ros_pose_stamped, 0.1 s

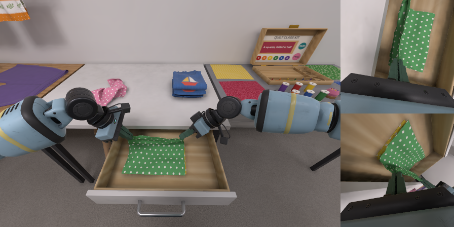R 561 -52 784, 4 67 -74, -82 44 35, 2. L 549 160 796, 18 -38 -91, -98 2 -21, 2. Base. Head 0 42. Camera 232 0 1200, 74 0 -67, 0 -100 0
right_pose: {position: {x: 0.5609, y: -0.0518, z: 0.7843}, orientation: {x: -0.428, y: 0.829, z: 0.309, w: 0.183}}
right_gripper: {position: 0.0023}
left_pose: {position: {x: 0.5491, y: 0.1602, z: 0.7962}, orientation: {x: 0.670, y: -0.711, z: 0.205, w: 0.064}}
left_gripper: {position: 0.0019}
base: {forward: 0.0000, left: 0.0000, turn_left: 0.000}
head: {pan: 0.000, tilt: 0.732}

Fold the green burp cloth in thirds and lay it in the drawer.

right_pose: {position: {x: 0.5474, y: -0.0523, z: 0.7735}, orientation: {x: -0.437, y: 0.825, z: 0.308, w: 0.185}}
right_gripper: {position: 0.0014}
left_pose: {position: {x: 0.5318, y: 0.1615, z: 0.7828}, orientation: {x: 0.666, y: -0.713, z: 0.213, w: 0.048}}
left_gripper: {position: 0.0000}
base: {forward: 0.0002, left: -0.0001, turn_left: 0.000}
